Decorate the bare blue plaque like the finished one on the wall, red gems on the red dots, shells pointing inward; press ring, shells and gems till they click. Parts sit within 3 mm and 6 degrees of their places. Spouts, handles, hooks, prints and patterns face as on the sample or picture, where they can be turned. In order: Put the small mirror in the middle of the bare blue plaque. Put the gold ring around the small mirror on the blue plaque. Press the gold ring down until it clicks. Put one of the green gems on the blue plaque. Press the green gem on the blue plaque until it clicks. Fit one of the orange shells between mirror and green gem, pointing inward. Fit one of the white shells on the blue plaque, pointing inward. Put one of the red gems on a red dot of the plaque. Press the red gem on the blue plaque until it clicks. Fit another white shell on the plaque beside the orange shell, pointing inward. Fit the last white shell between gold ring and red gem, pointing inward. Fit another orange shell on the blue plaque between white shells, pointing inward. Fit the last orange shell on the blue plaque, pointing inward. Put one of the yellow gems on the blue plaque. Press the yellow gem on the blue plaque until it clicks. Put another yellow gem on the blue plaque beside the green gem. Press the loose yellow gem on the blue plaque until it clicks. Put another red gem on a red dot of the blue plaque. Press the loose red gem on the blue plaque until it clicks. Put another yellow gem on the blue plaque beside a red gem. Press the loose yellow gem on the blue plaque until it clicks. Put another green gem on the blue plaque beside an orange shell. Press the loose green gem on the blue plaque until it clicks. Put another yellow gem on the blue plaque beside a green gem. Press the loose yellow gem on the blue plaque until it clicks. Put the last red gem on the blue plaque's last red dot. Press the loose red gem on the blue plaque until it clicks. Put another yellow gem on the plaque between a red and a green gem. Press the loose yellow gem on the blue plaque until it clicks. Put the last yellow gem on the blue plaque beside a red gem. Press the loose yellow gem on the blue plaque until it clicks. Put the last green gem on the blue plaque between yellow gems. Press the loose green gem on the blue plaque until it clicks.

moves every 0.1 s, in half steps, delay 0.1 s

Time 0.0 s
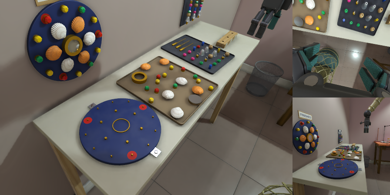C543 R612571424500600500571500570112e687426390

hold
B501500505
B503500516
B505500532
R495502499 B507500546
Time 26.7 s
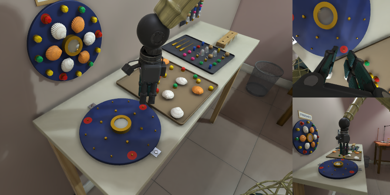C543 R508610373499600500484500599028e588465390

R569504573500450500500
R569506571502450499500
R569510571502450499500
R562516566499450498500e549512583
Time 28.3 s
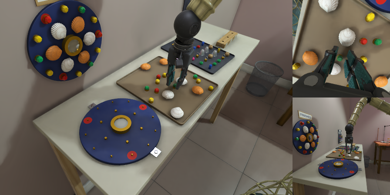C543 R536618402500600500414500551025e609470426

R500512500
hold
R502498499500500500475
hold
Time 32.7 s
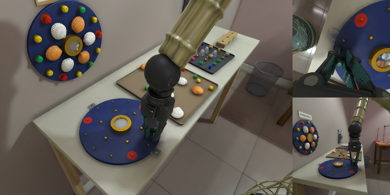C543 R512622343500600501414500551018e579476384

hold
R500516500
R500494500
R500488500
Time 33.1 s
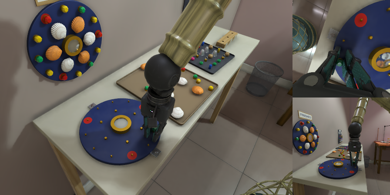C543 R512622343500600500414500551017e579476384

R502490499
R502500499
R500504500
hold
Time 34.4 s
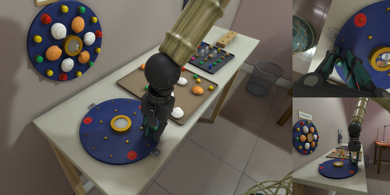C543 R512622343500600500414500551024e580475385

R500482500
R500468500e513484511
R500474500e510488508
R500490500e504496502
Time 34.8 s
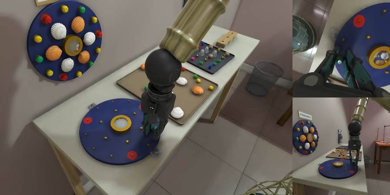C543 R512618343500600500414500551024e581473386

Re501500502
R499500498500500500476
hold
hold
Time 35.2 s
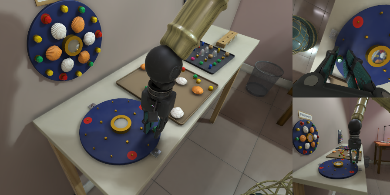C543 R512617343500600500414500551023e582472386

hold
hold
R500506500
R500514500
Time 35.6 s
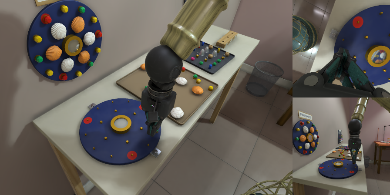C543 R512617343500600500414500551000e582472386

R500532500
R500546500
R500550500
R501548502
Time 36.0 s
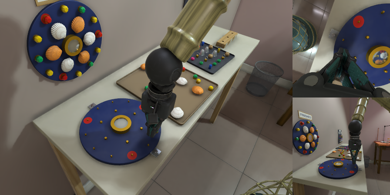C543 R512619343499600501414499551000e580474385

R501522502
R501496502
R501490502
R500490500498500501523
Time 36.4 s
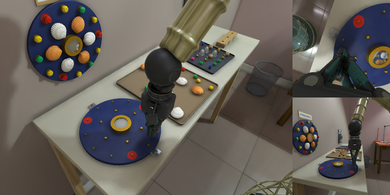C543 R512618343500600500414500551000e581473385

hold
hold
hold
R500502500
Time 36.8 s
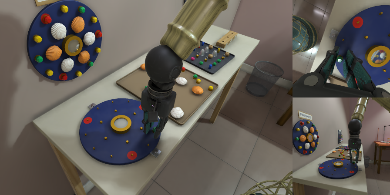C543 R512617343500600499414500551023e582472386

R502510499
R502520499
R500518500
R500508500
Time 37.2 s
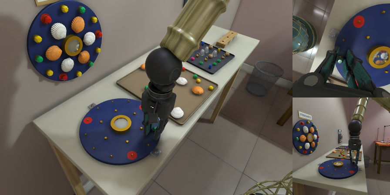C543 R512619343500600499414500551023e581473385

R500502500
R500500500500500500477
hold
hold
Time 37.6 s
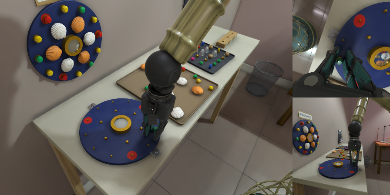C543 R512620343500600499414500551021e580474385

hold
hold
R500496500
R500492500e503498505
R500490500e505496504
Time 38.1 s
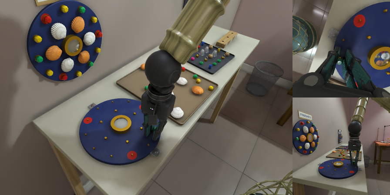C543 R512620343500600499414500551018e580474385

Re504498502
R500492500
R500494500
hold
R500494500502500499500
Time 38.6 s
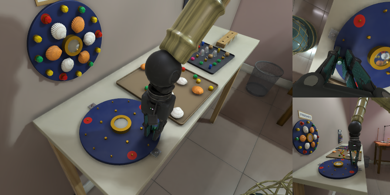C543 R512620343500600499414500551018e581474385

hold
hold
R500494500500500500510
R500494500500500500505
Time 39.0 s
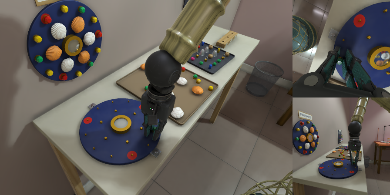C543 R512620343500600499414500551018e581474385

hold
R502502499
R502494499
R502476499
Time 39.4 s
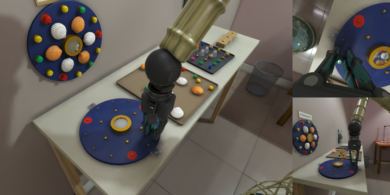C543 R512620343500600499414500551023e581474386

R514462515500494500500
R533458544502488499500e539468547
R552466569500480500534e549468568
R561478580500474500500e555474579
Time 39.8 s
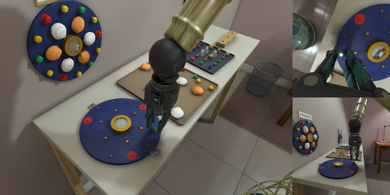C543 R516613347500600500412500547023e586469390

R566488584500472500500
R564494585500470500500
R566498584502470499500
R567500586502470499500
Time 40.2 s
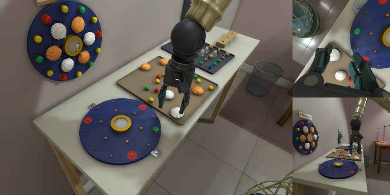C543 R529610365499600499404499528057e599464408

R566502584500470500500e565504583
R564506585502470499500e567510583
R565510587502470499500e565512575
R566514584501470497500e567512570
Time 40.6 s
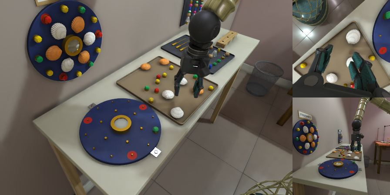C543 R544610384499600500400499505057e613464425

R558518575502470499500e559516561
R547522560500470500500e546520552
R531522542500472500500e528520537
R518522522502478499500e509518520
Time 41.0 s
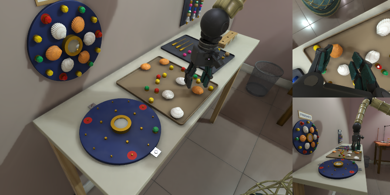C543 R557614400499600499402499482057e627468439

R507516508502486499500
hold
hold
hold
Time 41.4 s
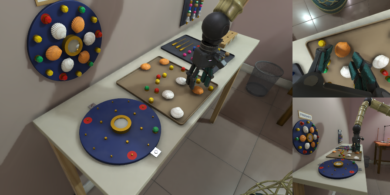C543 R559618403500600500404500471057e628470442

hold
hold
R500518500500500500496
R501534502
R500528500
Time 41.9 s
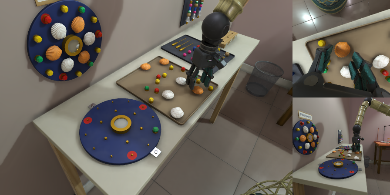C543 R559619404500600500404500471053e627471442

R500512500500500500460
R502502499500500500460
R502500499500500500490
R500500500500500500490
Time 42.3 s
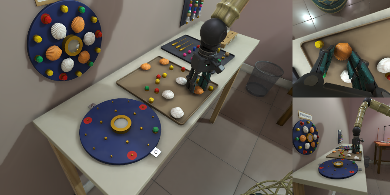C543 R559623404500600500404500471046e625473442

R500496500500500500490
R500474500
R497450495500502500500
R479444475500516500500e508470482
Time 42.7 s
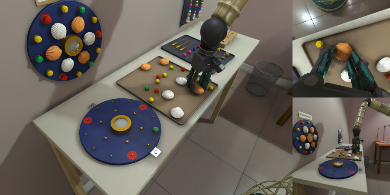C543 R559621404500600500404500471045e626472442

R457452454502534499500e476470459
R441468439502550499500
R436480431500562500500
R435486429500568500500
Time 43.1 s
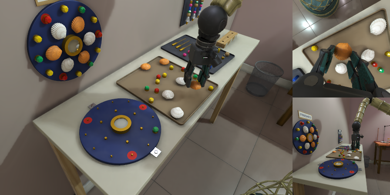C543 R551611395500600500400500494045e622465433

R435490429500568500500
R434494427498566501500e435490417
R434496427498566501500e440494417
R435500429500566500500e440496410
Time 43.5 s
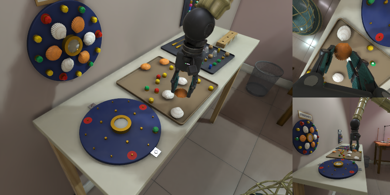C543 R537608380500600500410500544045e607460414

R435502429500566500500
R432504428500568500500
R433506430499568503500
R435512429499566503500
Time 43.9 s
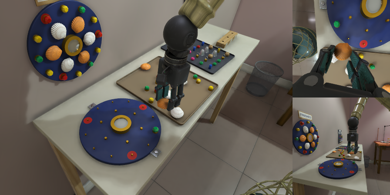C543 R522609364501600500443500582045e594461394

R439516431500564500500
R450524446500556500500
R464530463501542502500e470526448
R484528481499522503500e479522475
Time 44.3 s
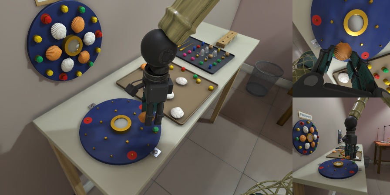C543 R509612350501600500488500599045e584465373

R497524495498508501500
R500516500
R501512502
hold
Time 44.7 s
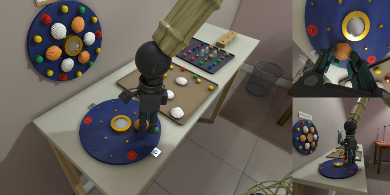C543 R507618347500600500498500600045e580469370

hold
hold
R500502500
R500504500
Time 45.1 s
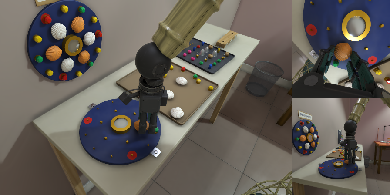C543 R507619348500600500498500600045e580469370

R500510500
R500514500
hold
R499502498
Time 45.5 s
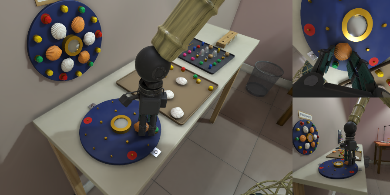C543 R507621348500600500498500600045e579470370

hold
hold
R500524500
R500544500
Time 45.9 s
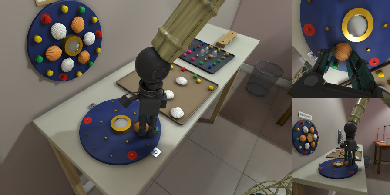C543 R507621348500600500498500600045e579471369

R500552500
R500552500
hold
hold
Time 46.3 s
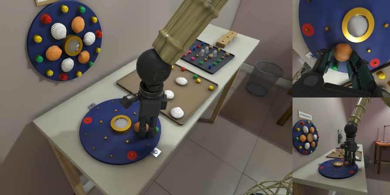C543 R506622348499600500498500600045e578472369

R502518499
R500496500
R502490499
hold
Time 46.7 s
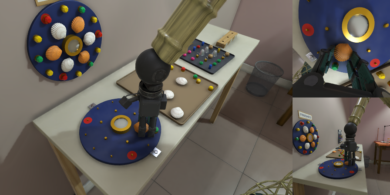C543 R506622348500600500498500600045e578471369

hold
R500494500
hold
hold
R500494500500500500510
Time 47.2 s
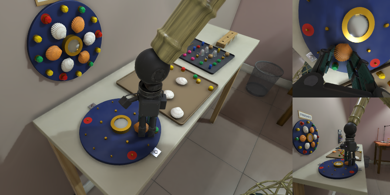C543 R506622348500600500498500600045e578471369

R502494499500500500507
hold
hold
R500498500
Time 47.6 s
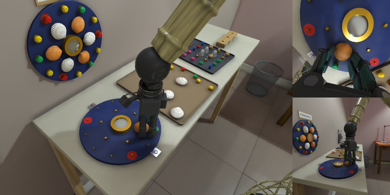C543 R507621347500600500498500600052e578471369

R500478500
R503458505
R516454532
R533460564500504500505e538462549
